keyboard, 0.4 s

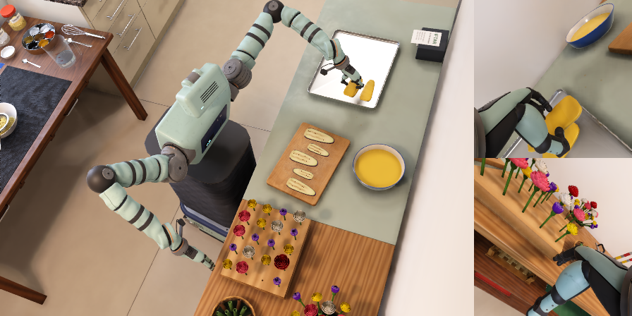R -424 1614 501, -4 100 3, 85 5 -52, 81, tips 13 -10 103, 18 89 104, 3 90 105. L 198 1598 1199, 0 100 0, -87 0 50, 21, tips 14 -16 91, 14 -62 91, 5 -38 54. Base. Camera 1672, -16 86 49, 98 18 0

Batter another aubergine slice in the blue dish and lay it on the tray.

L> a33 f35 w51 q5 x15
